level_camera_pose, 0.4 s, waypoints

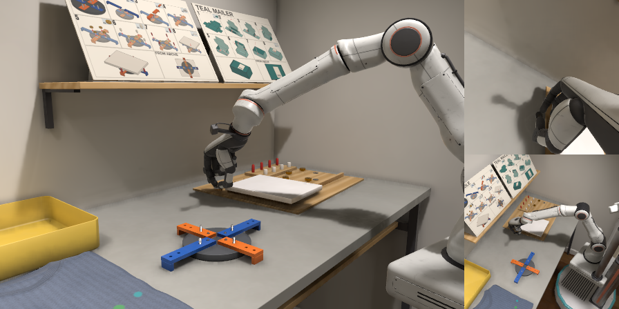R -43 312 1155, 0 100 1, -57 -1 82, 3, tips 24 48 155, 26 82 157, 9 62 96, -14 59 85, -31 58 77. Base. Camera 358, 0 18 98, 100 0 0
R489578539500600501443499582003t500500500i500500500m500500500r500500500l500500500 B500500500

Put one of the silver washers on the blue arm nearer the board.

R493577511501600500443501582000t501505498i501495497m500501497r500501497l500501497
